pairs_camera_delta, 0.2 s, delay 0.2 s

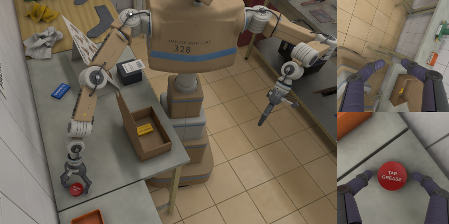R -398 328 1193, -14 87 48, -97 -23 12, 77, tips 0 -47 146, 0 46 147. L 389 40 1158, -38 85 36, -47 16 -87, 30, tips 0 23 146, 0 -23 146. Base. Camera 1189, 5 -60 -80

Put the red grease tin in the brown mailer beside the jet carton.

R: position x=+0 y=+4 z=+4 rotation rx=-0.1 ry=-0.1 rz=+0.0 grip=-2 thumb thumb_x=+0 thumb_y=+2 thumb_z=+0 index index_x=+0 index_y=-2 index_z=+0 | L: position x=+0 y=+0 z=+0 rotation rx=+0.0 ry=-0.1 rz=+0.0 grip=+1 thumb thumb_x=+0 thumb_y=+1 thumb_z=+0 index index_x=+0 index_y=+0 index_z=+0 | base forward=+0 left=+0 turn_left=+0.0
